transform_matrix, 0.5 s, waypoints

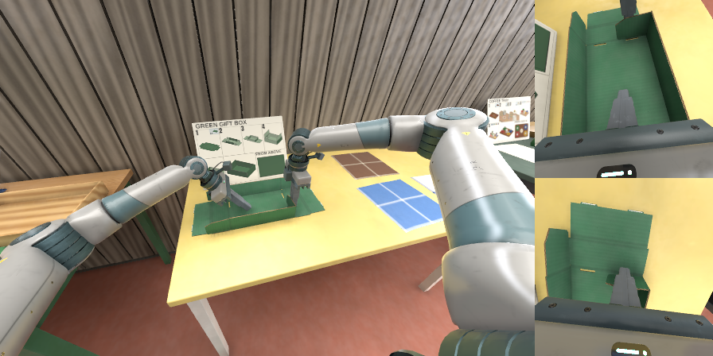R 603 -281 33, 1 0 -100, -100 6 -1, 0. L 651 -103 19, -4 -60 -80, -100 7 0, 0. Base. Head -17 35. Camera 137 -27 520, 78 -24 -58, -30 -95 0
right matrix: -0.063 -0.998 0.005 0.603 -0.998 0.063 0.001 -0.281 -0.001 -0.005 -1.000 0.033; gripper: 0.000
left matrix: -0.059 -0.997 -0.040 0.651 -0.795 0.071 -0.602 -0.103 0.603 -0.004 -0.797 0.019; gripper: 0.000
base: 0.000 0.000 0.000
head: -0.304 0.612

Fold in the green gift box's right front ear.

right matrix: -0.063 -0.998 0.007 0.604 -0.998 0.063 0.002 -0.252 -0.002 -0.007 -1.000 0.032
left matrix: -0.057 -0.997 -0.042 0.651 -0.802 0.071 -0.593 -0.104 0.594 0.000 -0.804 0.007
